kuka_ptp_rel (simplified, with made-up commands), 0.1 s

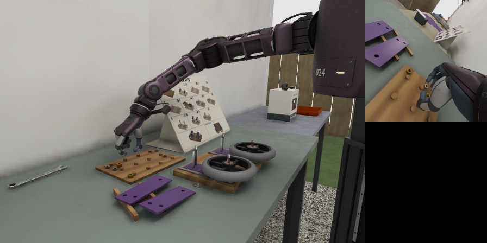R joints 82 47 -113 75 108 -26 -24, 577 -217 56, 0 0 -100, 77 64 0, 14, tips 14 21 91, 14 58 92, 5 36 62, -8 33 55, -18 33 50. Torso joints 711. Base. Camera 542 510 307, -16 -96 -21, -99 16 1

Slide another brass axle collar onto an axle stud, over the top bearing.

PTP_REL {A1 -0.95, A2 -1.61, A3 1.05, A4 -4.07, A5 0.75, A6 -0.67, A7 -0.10}
GRIP(13.8)
